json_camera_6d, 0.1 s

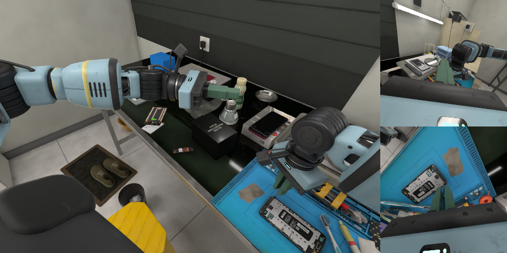R 236 161 470, -1 75 66, -31 -63 71, 7. L 104 -77 420, 97 15 -18, -23 64 -73, 0. Base. Camera 507, 0 -75 -66
{"right": {"position": [0.236, 0.161, 0.470], "rotation": [-0.951, 0.198, -0.237, -0.309, -0.633, 0.710], "gripper": 0.007}, "left": {"position": [0.104, -0.077, 0.420], "rotation": [-0.003, -0.755, -0.656, -0.231, 0.639, -0.734], "gripper": 0.000}, "base": [0.000, 0.000, 0.000]}

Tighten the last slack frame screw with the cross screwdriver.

{"right": {"position": [0.237, 0.159, 0.472], "rotation": [-0.701, 0.468, -0.538, -0.713, -0.473, 0.518], "gripper": 0.005}, "left": {"position": [0.104, -0.077, 0.420], "rotation": [-0.002, -0.755, -0.656, -0.231, 0.639, -0.734], "gripper": 0.000}, "base": [0.000, 0.000, 0.000]}
